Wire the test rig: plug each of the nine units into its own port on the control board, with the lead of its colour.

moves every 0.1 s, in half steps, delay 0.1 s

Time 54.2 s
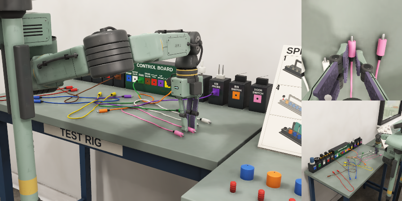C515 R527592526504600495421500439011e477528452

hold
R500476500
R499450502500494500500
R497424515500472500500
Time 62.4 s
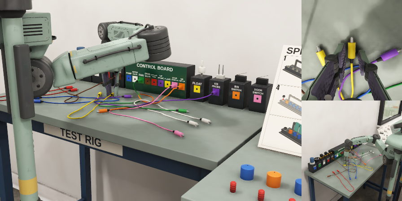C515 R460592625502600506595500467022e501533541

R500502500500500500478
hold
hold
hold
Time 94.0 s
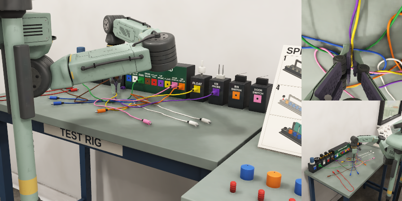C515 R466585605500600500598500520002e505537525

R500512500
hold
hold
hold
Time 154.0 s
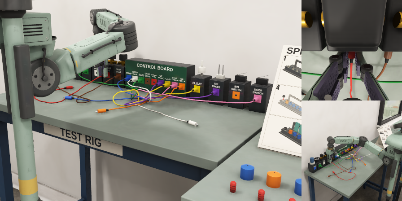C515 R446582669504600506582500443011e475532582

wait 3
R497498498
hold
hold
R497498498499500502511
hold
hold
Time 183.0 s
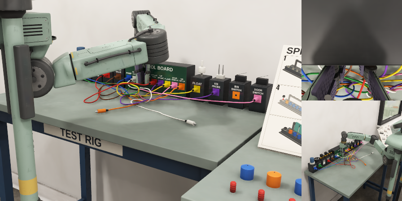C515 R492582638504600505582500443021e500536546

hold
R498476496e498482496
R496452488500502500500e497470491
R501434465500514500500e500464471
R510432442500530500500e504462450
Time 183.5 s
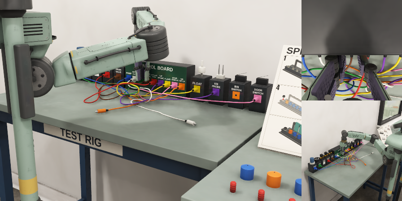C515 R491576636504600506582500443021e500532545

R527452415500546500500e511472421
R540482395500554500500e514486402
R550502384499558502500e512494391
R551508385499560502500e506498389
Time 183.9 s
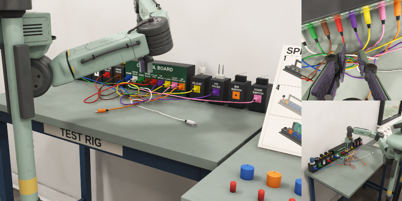C515 R497566619506600505560500420021e502526528

R554510382499562502500e497498388
R551508383499560502500e489498392
R551508383499560502500e483498395
R550508384500560500500
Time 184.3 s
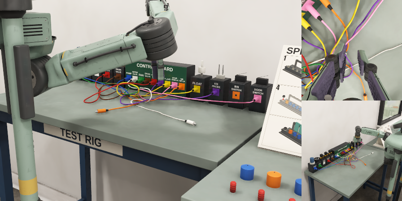C515 R509568593507600502519501402021e502526504

R551510383498560499500
R553508384497560501500e469504413
R548508390499556502500e465498422
R548510390499556502500e464500428
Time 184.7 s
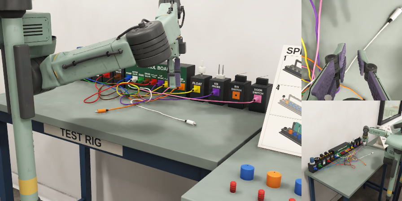C515 R519570571507600499479501402021e497527482

R547518397498554499500e465506436
R543528402498552499500e466510442
R531538427498540499500e477514459
R516540461500524500500e490516479
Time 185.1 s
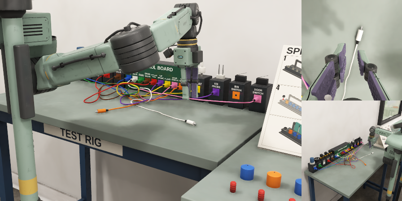C515 R530574545506600496437500422021e489528467

R506526487
hold
hold
hold
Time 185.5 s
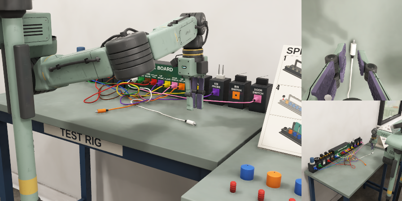C515 R533579540505600496429500430021e488531464

hold
R494510506500504500500
R486522510500506500500
R483540515500508500500
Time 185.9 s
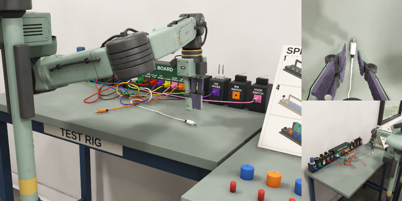C515 R532581541505600495428500431021e488531464

R484552513500510500500
R490548508500508500500
R497534501e501510498
R498518499
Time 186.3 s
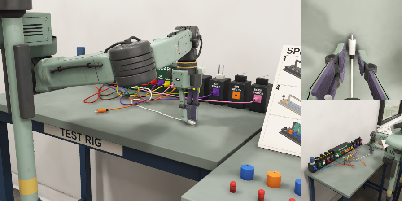C515 R529591543505600495424500435021e489535464

hold
R500500500
hold
R500500500500500500479
hold
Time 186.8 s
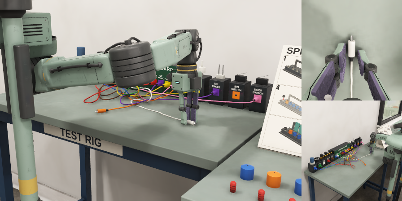C515 R529592543505600495424500435021e489536464

hold
hold
hold
hold
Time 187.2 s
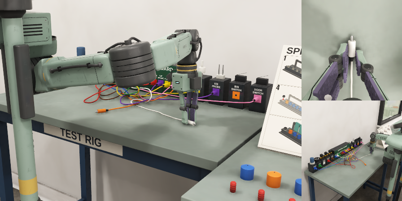C515 R529592543505600495424500435012e489536464

hold
hold
hold
hold
R500478500
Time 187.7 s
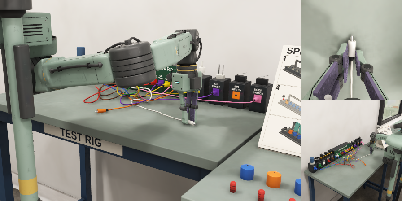C515 R529592543505600495424500435011e489536464

R499452502500496500500
R490424512500486500500
R476410530499474502500e501456520
R455424557499466502500e510456535
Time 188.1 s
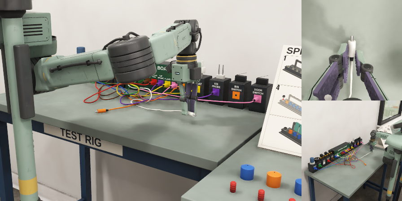C515 R528582544505600496427501431011e488532465

R436448580498462499500e522468550
R425464592498460499500e528478559
R422472597500460500500e530480568
R425476592501462503500e528482571
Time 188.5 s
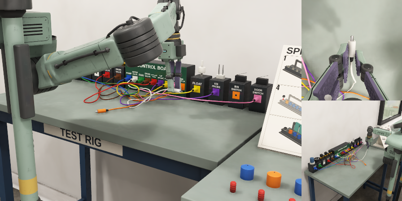C515 R515569560507600496449500414011e492524475

R426478590501462503500e525484574
R427480589502466501500e520484578
R427482589502468501500e519484584
R425484592502464501500e516486592
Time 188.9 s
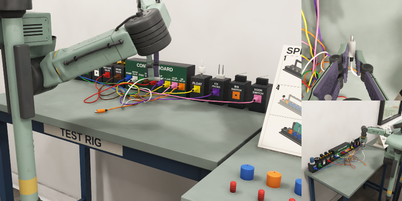C515 R498564579507600498476500403011e497519492

R424490594502462501500e510488598
R420494596500462500500e504490606
R420498596500462500500e500494610
R421502599502462501500e495500609
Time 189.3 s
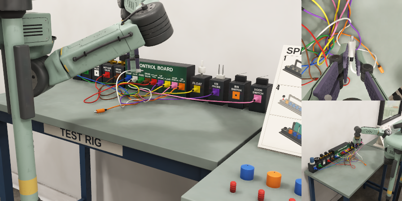C515 R481561600507600499503499400011e499516514

R422508597502462501500e487502607
R423514595502462501500e480506607
R422518597503462499500e475512608
R426520590503464499500e471514598
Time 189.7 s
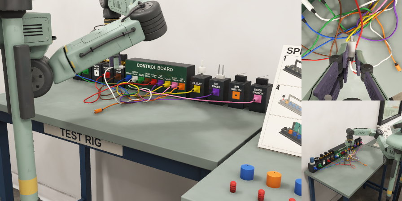C515 R463563621506600501533499405011e496516539

R431522584502466501500e466516592
R431526586502466501500e459520591
R427528593503464499500e450524594
R422528597503462499500e440524595
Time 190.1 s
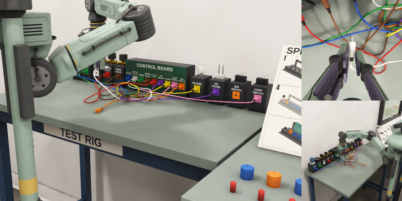C515 R448567638506600503554499416011e488520561

R428528594503462499500e436524587
R440536595502464501500e434532581
R457542591502470501500e438534569
R484542571503484499500
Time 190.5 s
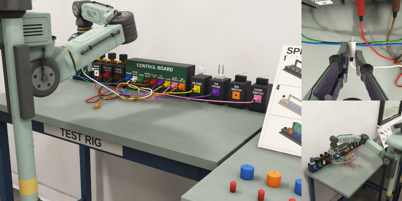C515 R430574661505600504578499437011e472526581

R508534546
R513520523
R507506507502500501500
hold
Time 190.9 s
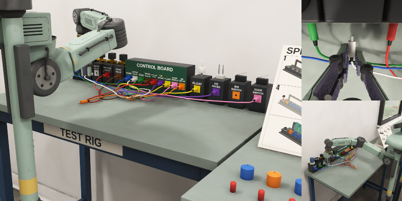C515 R428581672504600505582499443011e465531589

hold
R507500507
R512500515
R511500517
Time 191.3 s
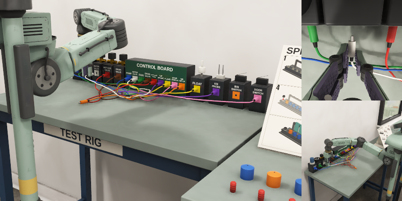C515 R429581673504600506582500443011e465531589

R510500514
R510500514
R512500515
R512500518
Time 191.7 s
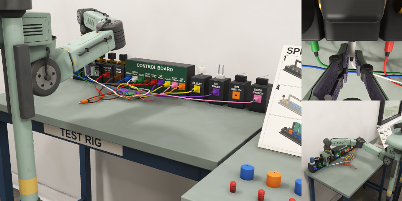C515 R431581676504600505582500443011e463532590

R517500521
R513502516
hold
hold
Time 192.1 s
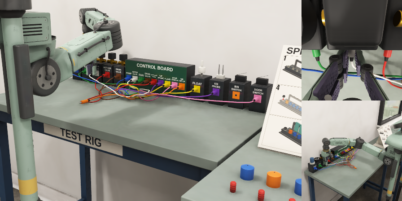C515 R433581678503600504583499444011e461533592

R506502506
R502502504
R502502501
R500502500
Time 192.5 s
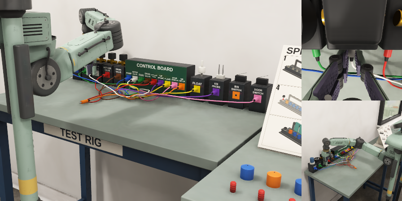C515 R433581678504600505583500443011e462533591

hold
R500500500
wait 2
R500500500500500500510
hold
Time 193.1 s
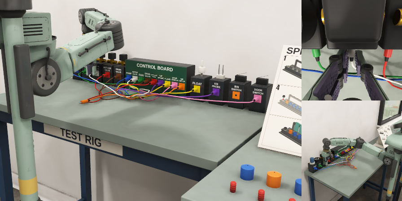C515 R433581678504600506582500443011e462533591

hold
hold
hold
hold
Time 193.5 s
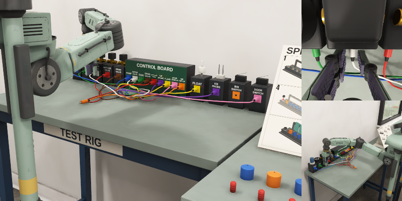C515 R433581678504600506582500443022e462533591

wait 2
R496478495e498482496
R493454488500496500500e498470492
R493436471500476500500e512466482
R494436455500452500500e529472471
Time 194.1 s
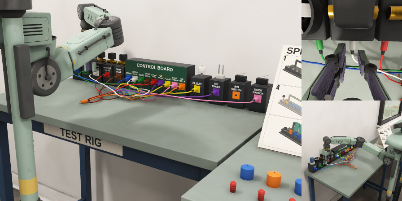C515 R431575676504600506585500447022e462529590

R497456438500430500500e546480459
R501478426500416500500e559494450
R504494421499414502500e562506450
R503504418497414501500e559516450
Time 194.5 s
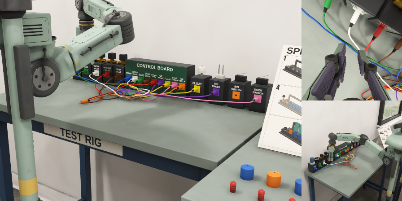C515 R431566662501600508600500498022e472525581

R503510418498412499500e555524453
R505510417497410501500e552526450
R506508415497410501500e545526453
R505508417497410501500e541524453
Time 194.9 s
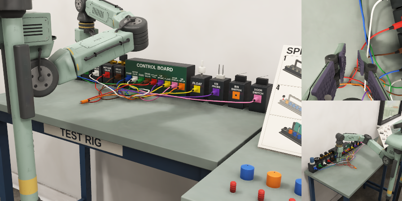C515 R432568644496600506580499561022e485529570

R505508417497408501500e536502445
R505508417497410501500e534508448
R503508418497414501500e531502446
R504510421497416501500e525496447
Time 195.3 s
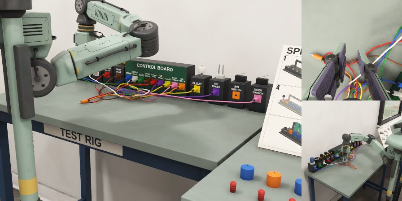C515 R434569625494600502523499597022e493532559

R505512420497414501500e523492443
R505514417499412502500e522502445
R504520421499412502500e521504447
R505528431497418501500e517508456
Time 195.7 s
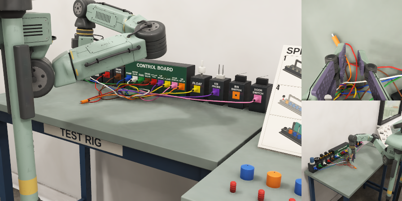C515 R435572608494600498460499592022e499531547

R502536449498438499500
R502536472500466500500
R502522489499486502500
hold
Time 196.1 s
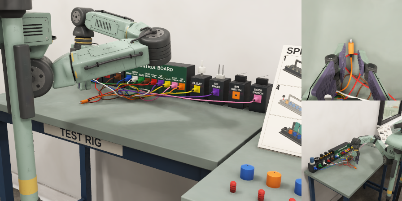C515 R436579598495600496427500569022e502535540

hold
hold
R506510506501500498496
R511524512
R512540515502500497500
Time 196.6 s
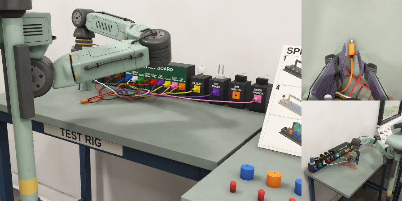C515 R436580599496600495427500568022e503537540

R510550514503500495500e503514499
R507544507
R502532501
R500518500
